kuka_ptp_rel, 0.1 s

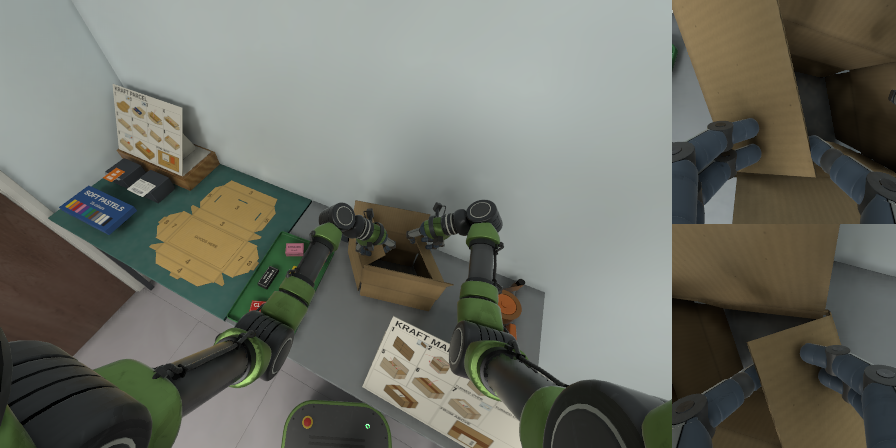R joints 15 21 74 55 -96 77, 627 -234 240, 22 22 -95, 1 -97 -23, 29, tips 0 -18 143, 12 22 145, -12 36 145. L joints -22 21 73 51 -71 97, 590 -101 238, 17 -26 -95, -9 -96 25, 35, tips 0 24 145, 12 -29 145, -12 -26 145. Torso joints 836. Base. Camera 103 3 1033, 59 3 -81, 6 -100 0

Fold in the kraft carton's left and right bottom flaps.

R: PTP_REL {A1 -0.68, A2 -0.09, A3 1.53, A4 -2.31, A5 -0.27, A6 2.16}
R: GRIP(29.6)
R: SET_thumb({thumb_x 0.0, thumb_y -2.7, thumb_z 0.7})
R: SET_index({index_x 0.0, index_y 2.1, index_z 0.5})
L: PTP_REL {A1 -0.67, A2 0.36, A3 1.01, A4 -3.32, A5 -1.22, A6 2.76}
L: GRIP(19.3)
L: SET_thumb({thumb_x 0.0, thumb_y 4.0, thumb_z 1.5})
L: SET_index({index_x 0.0, index_y -2.5, index_z 0.5})
L: SET_middle({middle_x 0.0, middle_y -2.5, middle_z 0.5})
